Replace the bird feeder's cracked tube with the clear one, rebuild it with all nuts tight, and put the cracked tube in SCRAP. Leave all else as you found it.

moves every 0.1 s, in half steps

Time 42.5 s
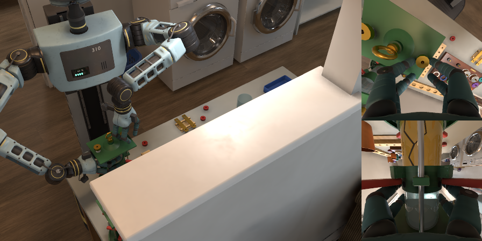C545 R431796498582521554445500583068t519458631i519543631m481538631r481462631e327741492 L447774504500600500547500588023t518520631i519481631m481480631r481520631e500704557

Ri502451483m502454482r502546484 L503498507498474500500t500495498i500506498m500506498r500494498
Ri502451483m502454482r502546484 L504498513498428500500t500489496i500515494m500515495r500485495
Ri502450483m502453482r502546484 L504498521500384500500t500484493i500523489m500522490r500478490e500478512
Ri502450483m502453482r502546484 L501498525500362500500t500485494i500521490m500518492e497470516
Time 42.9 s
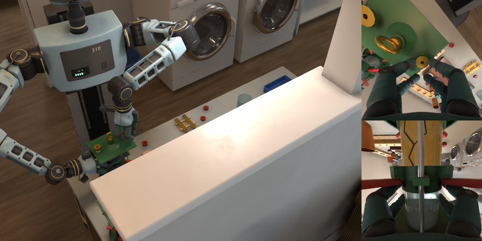C545 R431796498581521554445500583068t519458631i519543631m481538631r481462631e327741492 L448774505500600500516500599019t518518630i519483630m481492627r481508627e501703559

Ri502450483m502453482r502546484 L495498526500354500500t500484494i500523490m500512495r500488495e493466515
Ri502450483m502453482r502546484 L491496525500352500500m500510496e488466512
Ri502451483m502453482r502546484 L486496522500352500500e484466509
Ri502451483m502453482r502546484 L482498519500352502500e478466506
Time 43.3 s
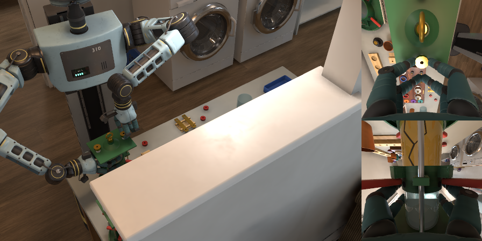C545 R431796498581521554445500583068t519458631i519543631m481538631r481462631e327741492 L447774509500600500436500577018t518517630i519483630m481494627r481506627e499697561

Ri502451483m502453482r502546484 L479498514500354502500t500486495i500521491m500508496r500492496e473464503
Ri502450483m502453482r502546484 L478498510500354500500t500488496i500519492m500506497r500495497
Ri502450483m502453482r502546484 L480498506500380500500t500494499i500510497m500503499r500497499
Ri502451483m502454482r502546484 L487498504500426500500t500500499i500501500m500501500r500499500
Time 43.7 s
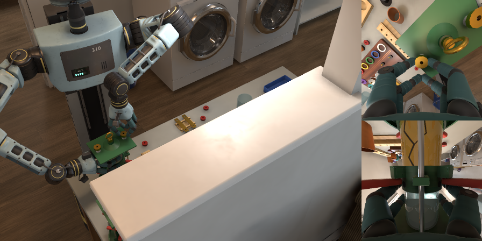C545 R431796498581521554445500583068t519458631i519543631m481538631r481462631e327741492 L443773511500600500400500504019t518517630i519482631m481494627r481506627e494691561

Ri502451483m502454482r502546484 L497498504500494500500t500502500i500498500m500498500r500502500
Ri502451483m502453482r502546484 L510498502500564500500t500504500i500497500m500496500r500504500
Ri502451483m502453482r502546484 L518498499500614500500t500506500i500495499m500490501r500510501e531530500
Ri502451483m502453482r502546484 L523500496500638500500t500504501i500495500m500488503r500512503e531534500
